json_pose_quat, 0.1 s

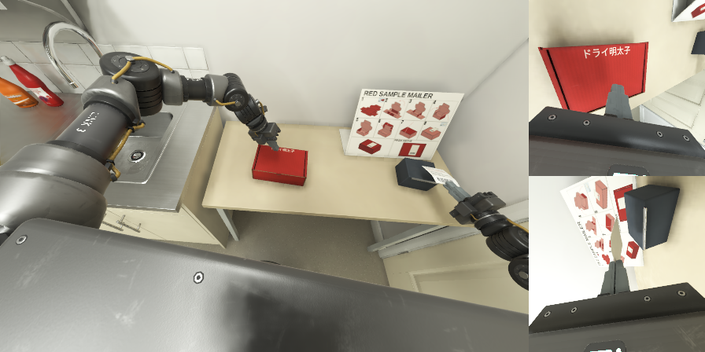R 534 -570 162, 94 27 -20, -21 1 -98, 0. L 613 53 150, 6 -50 -87, -29 -84 46, 0. Base. Camera 120 12 697, 53 10 -84, 18 -98 0
{"right": {"position": [0.534, -0.570, 0.162], "rotation": [0.517, -0.602, 0.488, -0.365], "gripper": 0.000}, "left": {"position": [0.613, 0.053, 0.150], "rotation": [0.250, 0.957, -0.133, 0.068], "gripper": 0.000}, "base": [0.000, 0.000, 0.000]}

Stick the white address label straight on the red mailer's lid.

{"right": {"position": [0.534, -0.558, 0.162], "rotation": [0.518, -0.602, 0.487, -0.365]}, "left": {"position": [0.612, 0.054, 0.150]}}
